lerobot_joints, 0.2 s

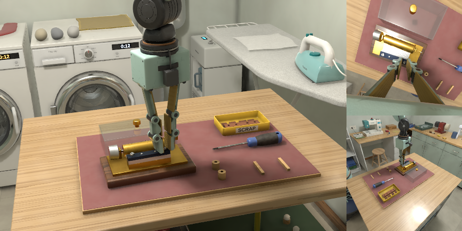R joints 41 37 109 0 34 32, 583 -475 99, 0 0 -100, -95 -30 0, 17. Torso joints 145. Camera 755 580 652, -17 -90 -41, -98 20 -3
{"j1.pos": 40.7, "j2.pos": 37.4, "j3.pos": 108.8, "j4.pos": 0.0, "j5.pos": 33.8, "j6.pos": 31.7, "grip.pos": 10, "t1.pos": 145.3}

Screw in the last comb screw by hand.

{"j1.pos": 40.7, "j2.pos": 37.3, "j3.pos": 108.8, "j4.pos": 0.0, "j5.pos": 33.9, "j6.pos": 11.8, "grip.pos": 10, "t1.pos": 145.3}
